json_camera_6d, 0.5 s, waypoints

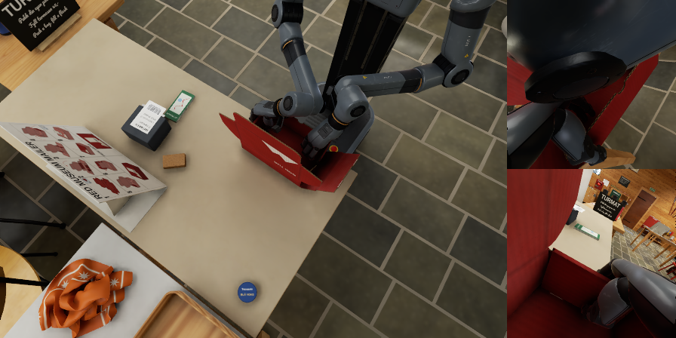R 26 -153 1123, -7 47 88, -77 -59 25, 20, tips 17 28 123, 25 63 124, 6 65 124, -14 68 121. L 215 -85 1074, 13 29 95, 82 -57 7, 56, tips 17 -10 124, 27 -83 125, 6 -84 124, -16 -83 121. Base. Camera 1821, -4 -35 -93
{"right": {"position": [0.026, -0.153, 1.123], "rotation": [-0.634, 0.661, -0.402, -0.770, -0.586, 0.251], "gripper": 0.020, "thumb": [0.017, 0.028, 0.123], "index": [0.025, 0.063, 0.124], "middle": [0.006, 0.065, 0.124], "ring": [-0.014, 0.068, 0.121]}, "left": {"position": [0.215, -0.085, 1.074], "rotation": [-0.564, -0.765, 0.312, 0.816, -0.574, 0.070], "gripper": 0.056, "thumb": [0.017, -0.010, 0.124], "index": [0.027, -0.083, 0.125], "middle": [0.006, -0.084, 0.124], "ring": [-0.016, -0.083, 0.121]}, "base": [0.000, 0.000, 0.000]}

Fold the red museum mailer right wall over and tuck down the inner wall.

{"right": {"position": [0.025, -0.154, 1.123], "rotation": [-0.634, 0.661, -0.401, -0.770, -0.586, 0.251], "gripper": 0.000, "thumb": [0.020, 0.054, 0.114], "index": [0.024, 0.046, 0.119], "middle": [0.006, 0.052, 0.121], "ring": [-0.015, 0.066, 0.120]}, "left": {"position": [0.215, -0.086, 1.074], "rotation": [-0.564, -0.765, 0.312, 0.816, -0.574, 0.070], "gripper": 0.056, "thumb": [0.017, -0.011, 0.124], "index": [0.027, -0.084, 0.125], "middle": [0.006, -0.084, 0.124], "ring": [-0.016, -0.084, 0.121]}, "base": [0.000, 0.000, 0.000]}
